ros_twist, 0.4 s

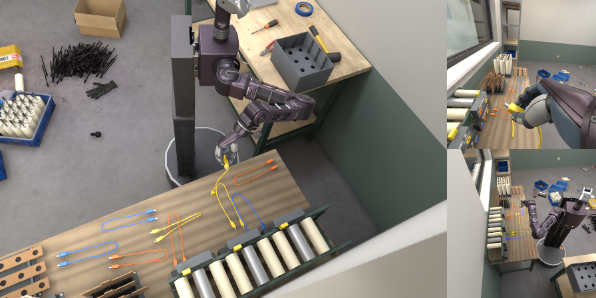R 40 -519 1215, 0 -57 -82, -100 -1 0, 10, tips 13 29 104, 19 52 105, 5 51 106, -8 36 47, -18 35 42. Base. Camera -91 -1024 2232, 11 48 -87, 99 -8 8

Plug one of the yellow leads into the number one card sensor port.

twist: {linear: {x: -0.004, y: 0.003, z: 0.002}, angular: {x: 0.00, y: 0.00, z: 0.00}}
gripper: {position: 0.000}
thumb: {thumb_x: 0.000, thumb_y: 0.000, thumb_z: 0.000}
index: {index_x: 0.000, index_y: 0.000, index_z: 0.000}
middle: {middle_x: 0.000, middle_y: 0.000, middle_z: 0.000}
ring: {ring_x: 0.000, ring_y: 0.000, ring_z: 0.000}
little: {little_x: 0.000, little_y: 0.000, little_z: 0.000}
cmd_vel: {linear: {x: -0.075, y: 0.041}, angular: {z: 0.417}}
